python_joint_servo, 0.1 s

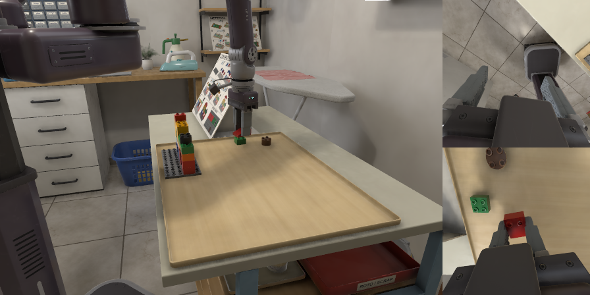R joints 14 63 9 99 0 9 17, 429 -277 76, 0 0 -100, -51 -86 0, 31. L joints 12 6 40 93 0 41 -27, 411 262 311, -1 0 -100, -27 -96 0, 94. Torso joints 832. Base. Camera -341 -677 362, 79 49 -37, 52 -85 -2
right.servo_j([0.236, 1.101, 0.158, 1.734, 0.006, 0.150, 0.291])
right.gripper.move(0.031)
left.servo_j([0.206, 0.103, 0.701, 1.627, -0.002, 0.716, -0.480])
left.gripper.move(0.094)
torso.move(0.832)
base.move(0.000, 0.000, 0.000)

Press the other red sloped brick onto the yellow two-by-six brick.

right.servo_j([0.206, 1.021, 0.187, 1.829, 0.001, 0.106, 0.169])
right.gripper.move(0.019)
left.servo_j([0.207, 0.103, 0.701, 1.627, -0.001, 0.716, -0.480])
